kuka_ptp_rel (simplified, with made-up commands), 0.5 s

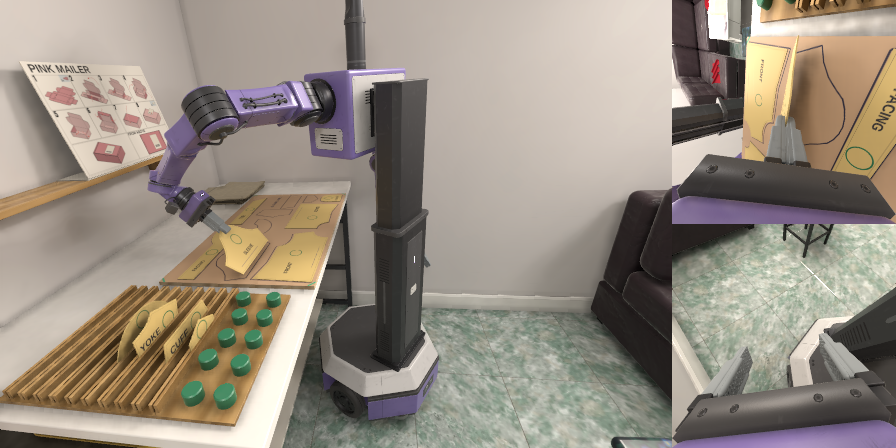R joints 17 6 -5 35 43 -32 -33, -78 -293 466, -65 14 -75, -1 98 19, 94. L joints 62 100 85 102 -29 -119 -23, 203 481 909, -61 -35 -71, 61 36 -70, 1. Torso joints 816. Base. Camera -599 924 1286, 59 -70 -41, -78 -62 -7

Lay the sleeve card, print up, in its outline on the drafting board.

L: PTP_REL {A1 0.04, A2 -0.22, A3 -0.38, A4 -0.21, A5 -0.31, A6 0.47, A7 -0.35}
L: GRIP(0.0)
